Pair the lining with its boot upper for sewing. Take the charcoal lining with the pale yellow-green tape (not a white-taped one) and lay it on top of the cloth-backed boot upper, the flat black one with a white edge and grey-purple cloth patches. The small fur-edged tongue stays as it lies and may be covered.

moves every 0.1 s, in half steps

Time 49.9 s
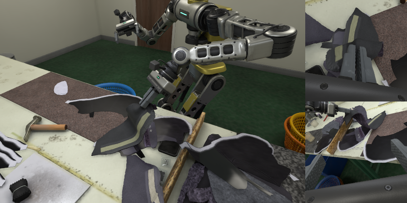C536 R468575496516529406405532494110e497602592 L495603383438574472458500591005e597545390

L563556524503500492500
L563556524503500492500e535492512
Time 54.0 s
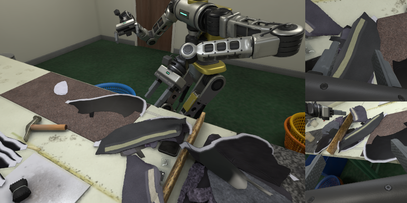C536 R468575497516529406405532494110e497602592 L501599385440570461446500584055e604544393

hold
hold
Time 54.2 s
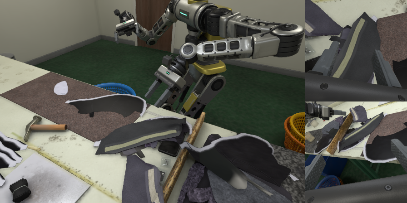C536 R468575497516529406405532494110e497602592 L501599385440570461446500584055e604544393

done
